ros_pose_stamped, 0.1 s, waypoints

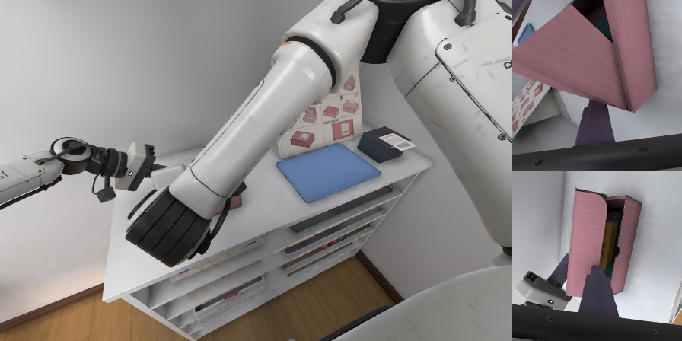R 466 13 111, 74 2 -67, -67 -2 -74, 0. L 612 7 49, 14 -77 -63, 11 64 -76, 0. Base. Head -22 42. Camera 147 -31 451, 69 -28 -67, -37 -93 0
right_pose: {position: {x: 0.4664, y: 0.0132, z: 0.1110}, orientation: {x: -0.656, y: 0.636, z: -0.281, w: 0.291}}
right_gripper: {position: 0.0000}
left_pose: {position: {x: 0.6117, y: 0.0073, z: 0.0493}, orientation: {x: 0.023, y: 0.902, z: -0.422, w: 0.087}}
left_gripper: {position: 0.0000}
base: {forward: 0.0000, left: 0.0000, turn_left: 0.000}
head: {pan: -0.384, tilt: 0.734}

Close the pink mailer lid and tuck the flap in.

right_pose: {position: {x: 0.4902, y: 0.0142, z: 0.0994}, orientation: {x: -0.655, y: 0.637, z: -0.283, w: 0.293}}
right_gripper: {position: 0.0001}
left_pose: {position: {x: 0.6103, y: 0.0066, z: 0.0479}, orientation: {x: 0.022, y: 0.902, z: -0.422, w: 0.086}}
base: {forward: 0.0000, left: 0.0001, turn_left: 0.000}
head: {pan: -0.381, tilt: 0.734}
